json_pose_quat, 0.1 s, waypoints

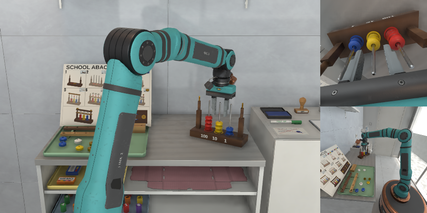R 743 -259 117, 0 0 -100, 26 97 0, 39. Camera -659 -412 599, 91 27 -31, 28 -96 0
{"arm": {"position": [0.743, -0.259, 0.117], "rotation": [0.001, -0.132, -0.991, 0.000], "gripper": 0.039}}

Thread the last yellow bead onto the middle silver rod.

{"arm": {"position": [0.742, -0.258, 0.190], "rotation": [0.002, -0.131, -0.991, -0.001]}}
